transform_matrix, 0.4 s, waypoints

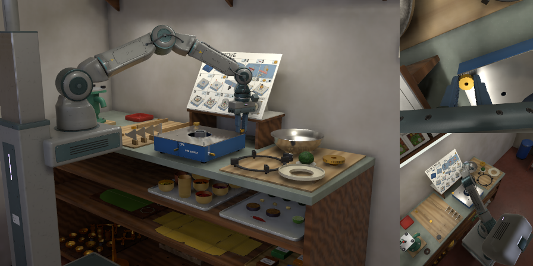R 616 -350 94, -1 1 -100, -97 23 1, 23. Base. Camera -855 -1404 508, 73 64 -23, 66 -75 0
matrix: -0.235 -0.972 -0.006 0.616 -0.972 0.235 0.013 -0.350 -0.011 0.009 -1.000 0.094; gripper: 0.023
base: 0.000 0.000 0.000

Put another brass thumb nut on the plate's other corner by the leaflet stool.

matrix: -0.531 -0.847 -0.004 0.616 -0.847 0.531 0.006 -0.354 -0.003 0.006 -1.000 0.094; gripper: 0.036
base: 0.000 0.000 -0.002
